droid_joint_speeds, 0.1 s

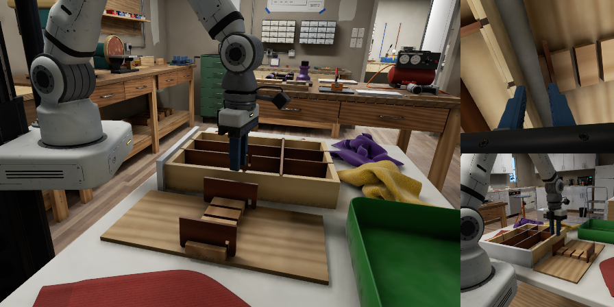R joints 25 26 117 1 37 2, 480 -183 104, 1 0 -100, -47 -88 -1, 26. Torso joints 480. Camera 411 -771 345, 8 93 -35, 100 -8 3

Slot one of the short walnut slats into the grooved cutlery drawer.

[0.16, 0.04, 0.02, 0.09, 0.00, -0.62, 0.76, 0.000]
